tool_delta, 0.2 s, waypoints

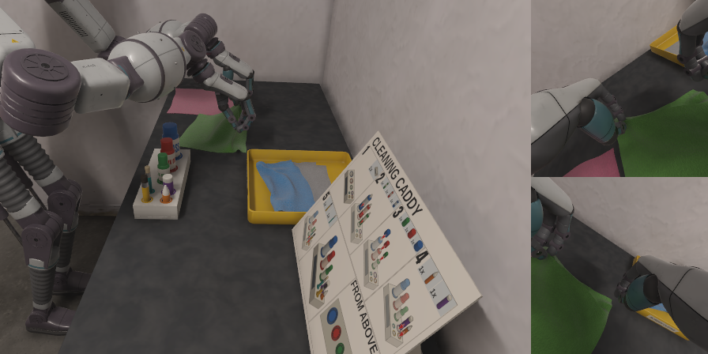R -68 522 1093, 4 100 1, 100 -4 3, 0, tips 18 69 147, 30 74 154, 6 79 152. L -60 525 1290, 4 100 1, -100 4 -4, 0, tips 25 -50 150, 30 -69 152, 5 -55 151. Base. Camera 611, 3 54 84, 100 -6 0

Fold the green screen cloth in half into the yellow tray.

R499508488500500500500t503485506i500498501m500500502 L500493489t500481492i499513495m501504497 B500500500
